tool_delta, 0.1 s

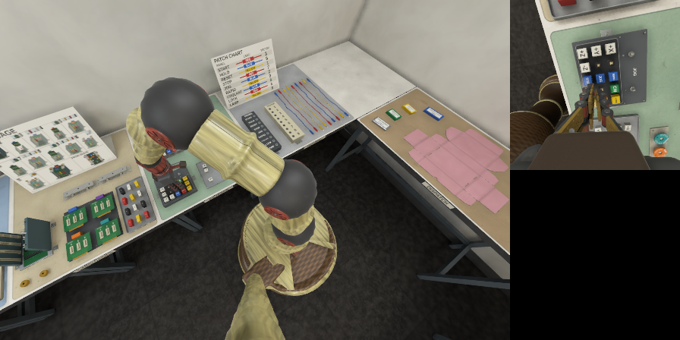R -367 806 321, 0 100 -1, -41 0 91, 3. Camera 885, 0 89 45, 100 -1 0

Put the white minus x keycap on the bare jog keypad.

R446521498499500514523
